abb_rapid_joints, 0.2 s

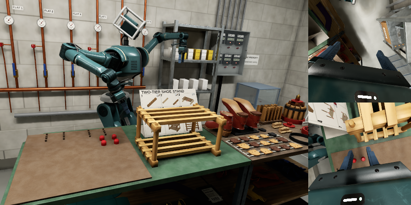R joints 63 117 -81 111 -59 55 -59, 295 -501 204, 34 31 -89, 66 -75 0, 40. L joints -18 126 35 103 126 -93 31, 390 335 417, 0 0 -100, 0 100 0, 110. Torso joints 447. Base. Camera 771 -1481 578, -30 91 -28, 94 33 7
T_ROB_R: MoveAbsJ [63.0,116.9,-80.8,110.7,-59.4,55.3,-58.9], vmax, fine, tool0;
T_ROB_R: g_MoveTo 40.2;
T_ROB_L: MoveAbsJ [-17.9,125.9,34.5,103.4,125.9,-92.8,30.8], vmax, fine, tool0;
T_ROB_L: g_MoveTo 110.0;
Set_torso [447.1];
Set_base [0.0,0.0,0.0];

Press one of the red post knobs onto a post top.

T_ROB_R: MoveAbsJ [63.2,116.0,-90.8,107.9,-57.0,48.0,-67.6], vmax, fine, tool0;
